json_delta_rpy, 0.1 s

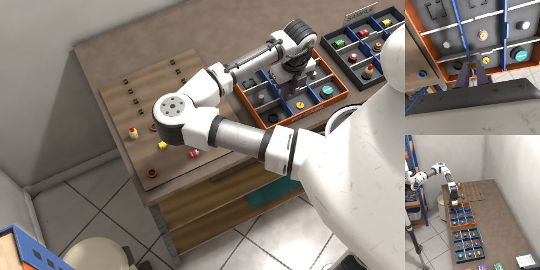R 539 -186 77, 0 0 -100, -25 -97 0, 16. Base. Camera 122 418 1085, 41 -29 -87, -65 -76 -5

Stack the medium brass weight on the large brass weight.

{"arm": {"position": {"x": -8.1, "y": -8.0, "z": -5.1}, "grip": 0.00}}
